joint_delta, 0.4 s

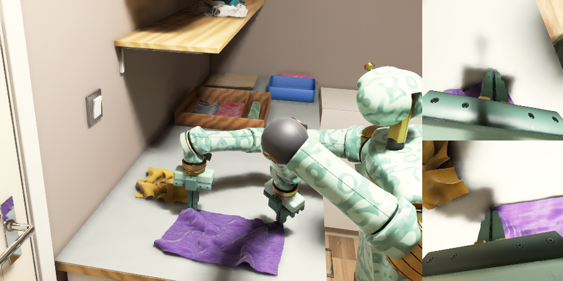R joints 93 22 -70 72 118 -125 1, 628 -144 26, 1 0 -100, -100 0 -1, 2. L joints 139 -9 -119 109 119 -36 165, 366 -137 28, 1 -35 -94, -77 60 -23, 3. Torso joints 194. Base. Camera 375 998 740, 16 -91 -39, -98 -19 3

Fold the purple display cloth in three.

R496496500493495503495515 L431515532431632379411514 B500500500
